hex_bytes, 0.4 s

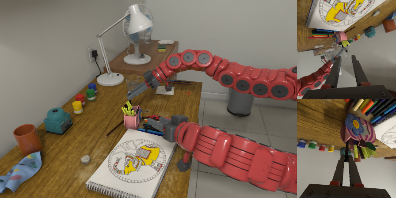R -85 448 796, -82 56 -14, 16 -1 -99, 12. L 19 394 541, -48 30 82, -88 -21 -44, 32. Camera 578, -1 50 86, 100 2 0

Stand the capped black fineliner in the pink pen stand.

8237F7815800800800FFF8008008008008008009AA
